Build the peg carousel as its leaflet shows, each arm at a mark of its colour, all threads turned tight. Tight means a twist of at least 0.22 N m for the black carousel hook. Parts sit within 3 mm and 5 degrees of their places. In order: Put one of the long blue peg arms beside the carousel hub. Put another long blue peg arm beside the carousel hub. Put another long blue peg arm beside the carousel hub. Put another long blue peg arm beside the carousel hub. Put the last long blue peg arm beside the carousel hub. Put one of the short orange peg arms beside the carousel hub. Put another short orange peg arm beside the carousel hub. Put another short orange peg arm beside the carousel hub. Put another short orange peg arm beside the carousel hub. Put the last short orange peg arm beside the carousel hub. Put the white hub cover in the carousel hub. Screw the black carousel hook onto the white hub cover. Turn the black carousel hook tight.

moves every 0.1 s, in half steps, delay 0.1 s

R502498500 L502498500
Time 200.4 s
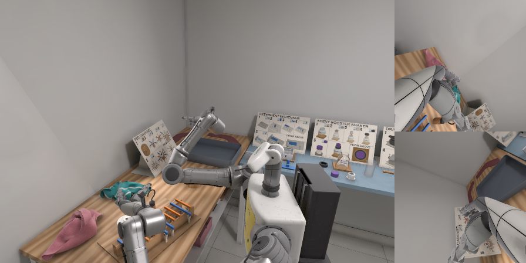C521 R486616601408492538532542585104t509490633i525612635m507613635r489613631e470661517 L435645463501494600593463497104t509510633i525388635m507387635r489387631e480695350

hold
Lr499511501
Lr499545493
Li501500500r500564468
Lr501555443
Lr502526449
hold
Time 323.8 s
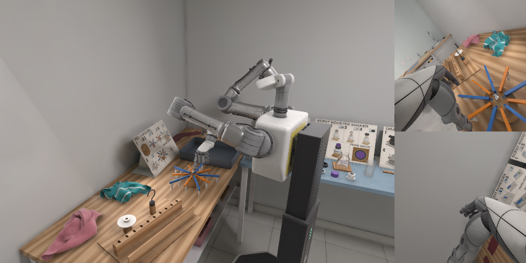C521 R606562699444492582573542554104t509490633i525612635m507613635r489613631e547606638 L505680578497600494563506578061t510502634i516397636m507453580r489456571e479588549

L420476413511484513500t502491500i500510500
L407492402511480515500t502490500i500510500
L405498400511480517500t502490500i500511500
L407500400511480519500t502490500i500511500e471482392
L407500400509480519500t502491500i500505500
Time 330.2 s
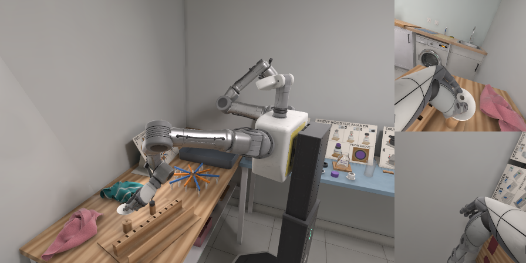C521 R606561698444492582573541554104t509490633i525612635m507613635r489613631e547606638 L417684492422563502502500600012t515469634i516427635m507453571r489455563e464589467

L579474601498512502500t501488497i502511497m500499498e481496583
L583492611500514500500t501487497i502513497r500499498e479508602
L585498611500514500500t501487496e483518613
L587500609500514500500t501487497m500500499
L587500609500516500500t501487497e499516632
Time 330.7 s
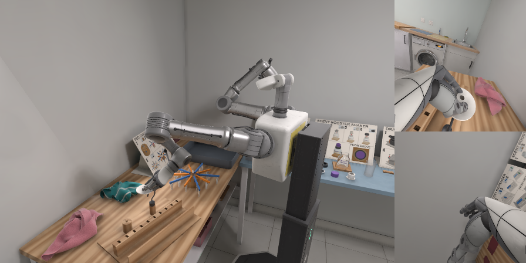C521 R605561699444492582573542554104t509490633i525612635m507613635r489613631e547606637 L437677518423563511514500599012t515468634i516428635m507452569r489454561e461587486

L587502609500516500500t500487497e514498655
L587502611500516500500t500487496e531490662
L587500611500514500500t500487496e546488657
L587500609500514500500t500487496e560486650
L587500609500516500500t500488496e569490638
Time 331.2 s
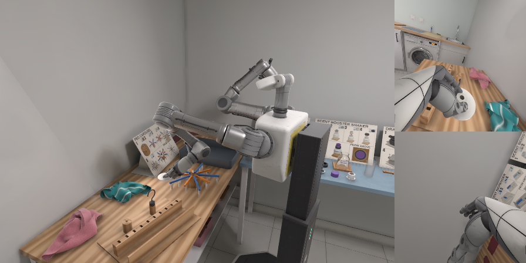C521 R606561699444492582573542554104t509490633i525612635m507613635r489613631e547606638 L458677544425562520526501596012t516468634i516427635m507452568r489454560e467587525

L587500607500516498500t500488497e583486629
L587502607502514498500t500488497e581492611
L585504605502514498500t500488497e589498600
L583510603500516498500t500487497e592504592
L568534584500514500500t500487497
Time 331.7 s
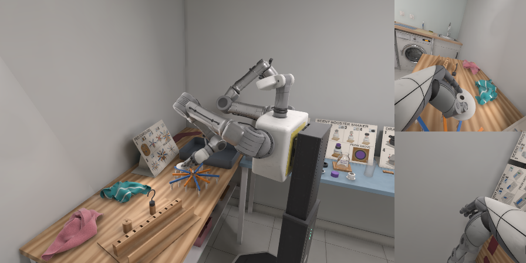C521 R606562699444492582573542554104t509490633i525612635m507613635r489613631e547606638 L483678577428562531540501592012t515468634i516428635m507452568r489454560e489584558

L548560557502510500500t500487497
L524564531502506498500t500487496i502513496
L509548509t500487496
L502526498t500487496
Lt500489497i502511497
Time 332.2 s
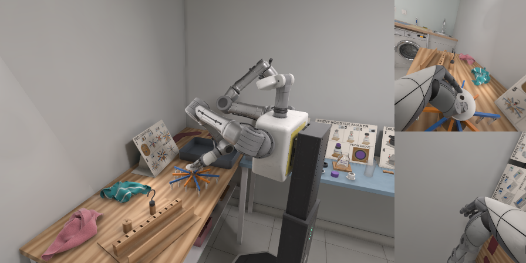C521 R606562699444492582573542554104t509490633i525612635m507613635r489613631e547606637 L494690592430562535546501589012t515468634i516428635m507452568r489454560e500595571

L502500498t499493498i501507498
Lt499495499i501506499m500500501r500500501
Lt499494499m500500502r500500502
Lt499494499r500501502
L500500494t499494499m500500502r500501502
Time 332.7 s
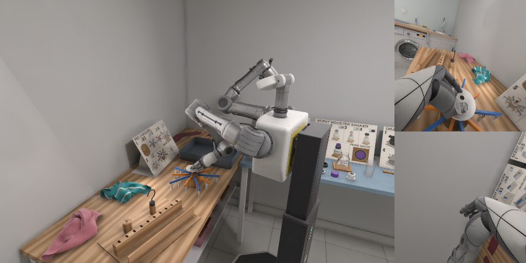C521 R606562699444492582573542554104t509490633i525612635m507613635r489613631e547606638 L495691592431563536546500589013t515469634i517427635m507452569r489454561e501596571

L499500492t499494499
Lt499494499
Lt499493499
Lt499493498
Lt499493498
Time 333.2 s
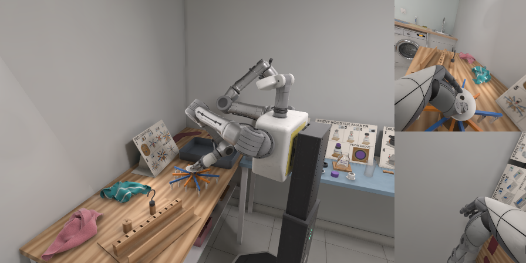C521 R606562699444492582573542554104t509490633i525612635m507613635r489613631e547606638 L494692591431563536546500589013t515469635i517427635m507452571r489455563e500597571

L500500498t499494498
L500504498506500498500t499494499
L502508498510500495500t499494499
L502514496508500495500t499494499m500500501
L500520496t499493498
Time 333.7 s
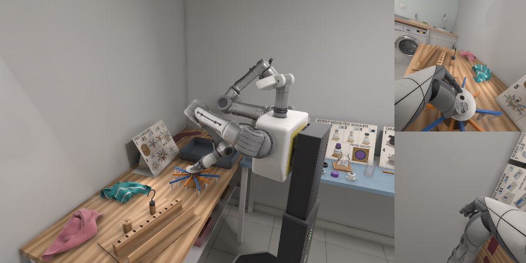C521 R606562699444492582573542554104t509490633i525612635m507613635r489613631e547606638 L495693591432563539546496589013t515469635i517427635m507452571r489455563e499597571

L500524498t499493498
L502524498t499494498
L502520496t499494499
L500518496t499495499i500505499
L500512496t500498500i500502500
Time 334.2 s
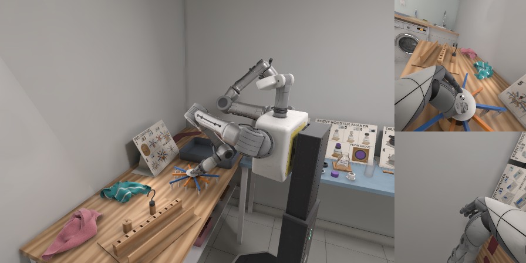C521 R606562699444492582573542554104t509490633i525612635m507613635r489613631e547606638 L495700591432563539546495589013t515469634i517427635m507452571r489455563e500602571

Lt500500499i500499500
Lt500501500
Li500499500
Lt500501500i500498500
L500498498t500503500i500496500
Lt499504500i500495500
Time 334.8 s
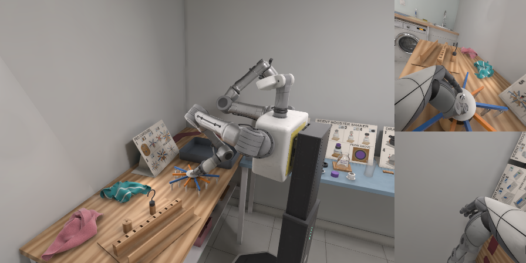C521 R606562699444492582573542554104t509490633i525612635m507613635r489613631e547606638 L495701591432563539546495588016t515471634i517426635m507452571r489455563e500604572

Li500495500
Lt500501500i500497500
L500496498t500501500i500498500
L500486498t499506500i499496500m500501504r500501504
L500470496m500501506r500501506
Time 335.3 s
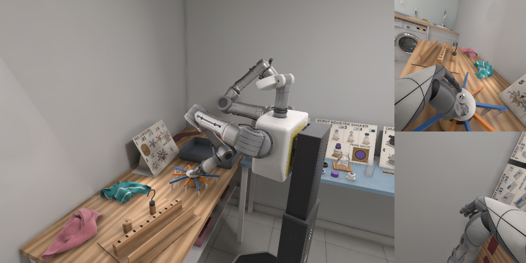C521 R606562699444492582573542554104t509490633i525612635m507613635r489613631e547606638 L494700591433563539546495588022t514474634i517420635m507452571r489455563e500603571

L502450496i499499500m500500506r500501506
L502438496m500500505r500501504
L500442498i500501500
L500456498r500500502
L500476498r500500501
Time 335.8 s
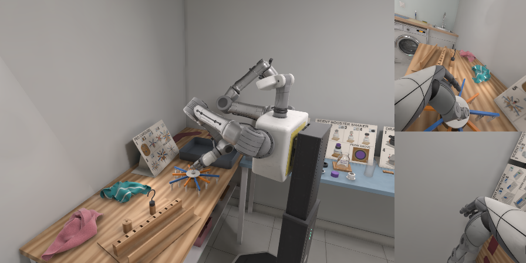C521 R606561699444492582573542554104t509490633i525612635m507613635r489613631e547606638 L494688591433563539546495588028t514480634i516418635m507453579r489457570e498593569

hold
hold
hold
L502498496
Lt499503500i501495501m499500505r500500501
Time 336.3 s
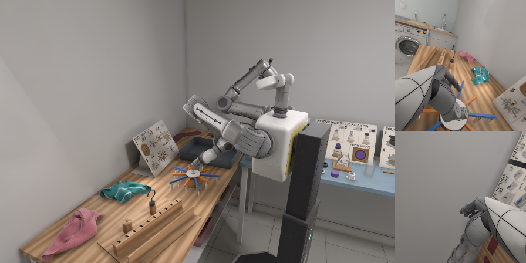C521 R606562699444492582573542554104t509490633i525612635m507613635r489613631e547606638 L494685591433563539546495588028t514480634i516418635m507453580r489457571e498590568

Lt498512501i503485502m499497522r500502514
Lt496522500i505479501m498476545r498489542
Lt496522499i506477498m500443548r497458557
Lt497519497i506486498m501445532r498432544
Lt498511498i504490498m502462510r500441519
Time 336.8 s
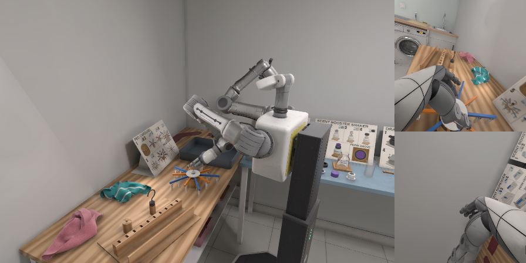C521 R606562699444492582573542554104t509490633i525612635m507613635r489613631e547606638 L494685591432563539546495588080t510502635i522394636m505417632r487435624e498590568

Lm501482501r502472503
Lm500490500r502489498
Lm500494500
L500498496t501496501i500504501m500502500r500498499
L493496490498492494500t501493501i500507501m500508500r500504500
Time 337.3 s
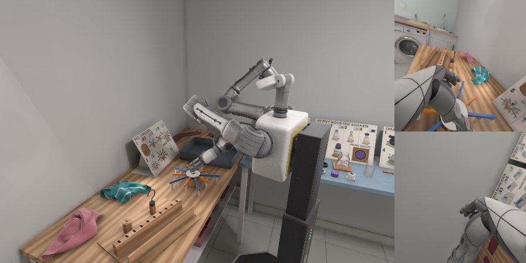C521 R606562699444492582573542554104t509490633i525612635m507613635r489613631e547606638 L494685591433563539546495588104t509510633i525387635m507387635r489387631e498590568

L485492481495484488500t502490501i500510501m500511500r500508500
L472484466493470480500t502490500i500510500m500511500r500510500
L457478451490456471500t502490500i500510500m500511500r500511500
L442472436491442456500t502490500i500510500m500511500r500511500
L429470422495432448500t502490500i500510500m500511500r500511500
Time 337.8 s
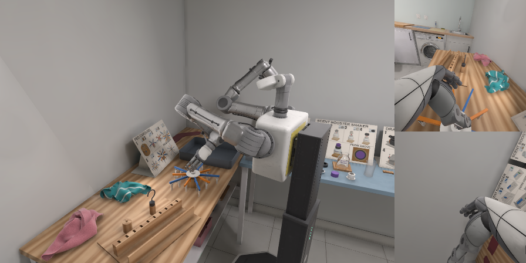C521 R606562699444492582573542554104t509490633i525612635m507613635r489613631e547606637 L487682582438577516520495598076t511496634i525403636m507403636r489401632e488587559

L422470413500424446500t501491500i500509500m500505500r500510500
L418474405507418449500t501497500i500503500m500505500r500505500
L413482399513414459500t500497500i500503500r500504500e435518336
L413488393516410469500t500497500e453520337
L413494389515408477500t500501500i500501500e470526344
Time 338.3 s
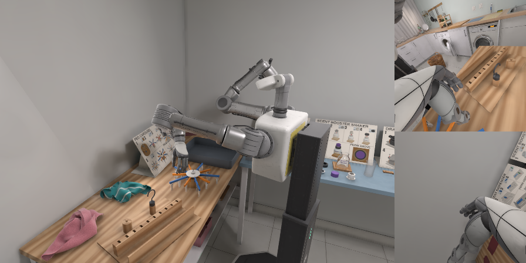C521 R606561699444492582573542554104t509490633i525612635m507613635r489613631e547606638 L467677557478597490445497584058t513486634i525412636m506413636r489412632e464588517

L413500387515408483500t500499500i500501500e486526349
L419502391515410489500
L423500399516414493500
L436500414514428497500
L452504433512444499500
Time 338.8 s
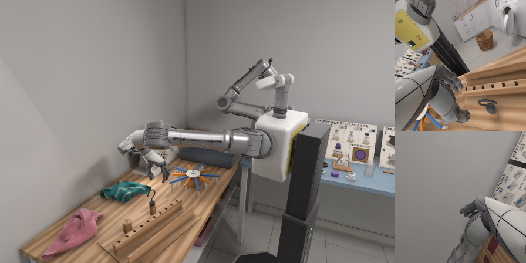C521 R606561698444492582573541554104t509490633i525612635m507613635r489613631e547606638 L445677529499600495401500514055t513485634i525414636m506414636r489413632e461593476

L469508456508462499500
L484510475504478500500
L495506490502490502500
hold
hold
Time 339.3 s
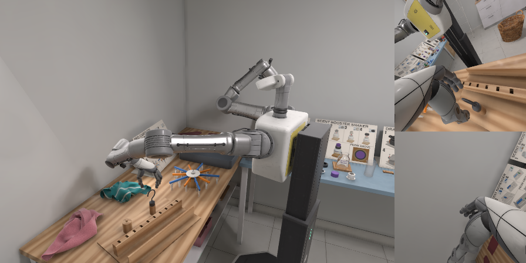C521 R606561699444492582573542554104t509490633i525612635m507613635r489613631e547606638 L438679520500600500401500488055t513485634i525414636m506414636r489413632e464596463

L504498500
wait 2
L504498502
L506496504
L506496504
hold
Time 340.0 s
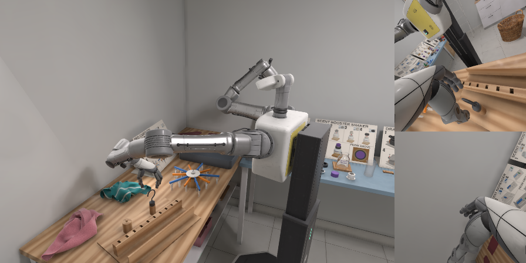C521 R606561698444492582573541554104t509490633i525612635m507613635r489613631e547606638 L439679520500600500401500488055t513485634i525414636m506414636r489413632e464596462

hold
L506514500
L508530501498502498500t500499500i500502500m500502500r500502500
L508548501i500501500m500501500r500504500
L504558502t500494499i500504499m500502499r500506500e489530523
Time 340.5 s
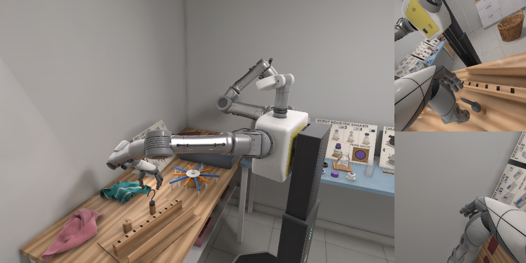C521 R606561698444492582573542554104t509490633i525612635m507613635r489613631e547606638 L440682521500600500401500489055t513485634i525414636m506414636r489413632e464598463

L504562500t500499500i500502500m500502500r500501500e491528521
L504558500t501497500i500505500m500505500r500503500
L504550500t501497500i500505500r500505500
L504542500t501496500i500506500m500505500
L504534500t501496500m500504500
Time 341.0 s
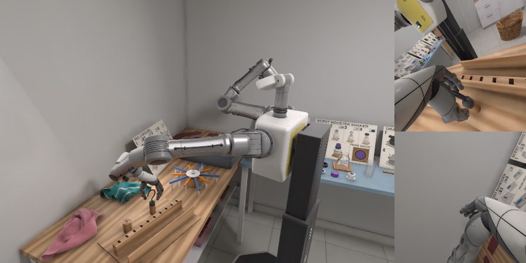C521 R606561698444492582573541554104t509490633i525612635m507613635r489613631e547606638 L440699521501600499401501489046t513481634i525420636m506419635r489419632e462605468

L504526500t501497500i500504500m500505500r500503500
L502512500t501497500i500506500m500505500r500506500
Lt501497500i500506500m500505500
Lt501496500i500506500m500505500r500506500
Li500506500m500505500r500506500
